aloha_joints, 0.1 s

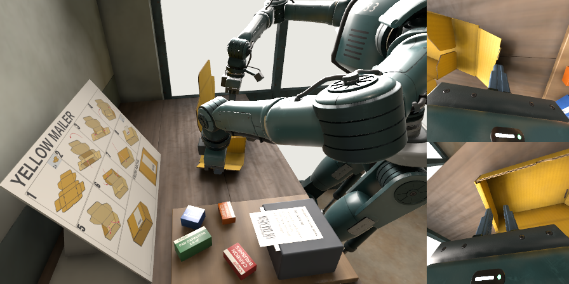R joints 92 28 -108 101 -98 72 -107, 458 -90 898, 11 -1 -99, -4 100 -1, 25. L joints 81 60 -104 104 -88 56 -135, 439 237 857, 6 -30 -95, -6 95 -31, 0. Torso joints 412. Base. Camera 314 782 1296, 20 -82 -53, -97 -22 -3
[1.421, 1.050, -1.812, 1.814, -1.535, 0.976, -2.364, 0.00, 1.608, 0.487, -1.886, 1.759, -1.709, 1.248, -1.874, 0.23, 0.412, 0.000, 0.000, 0.000]

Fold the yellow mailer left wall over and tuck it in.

[1.393, 1.032, -1.781, 1.811, -1.472, 0.919, -2.397, 0.00, 1.582, 0.492, -1.895, 1.748, -1.724, 1.213, -1.884, 0.22, 0.411, 0.000, 0.000, 0.000]
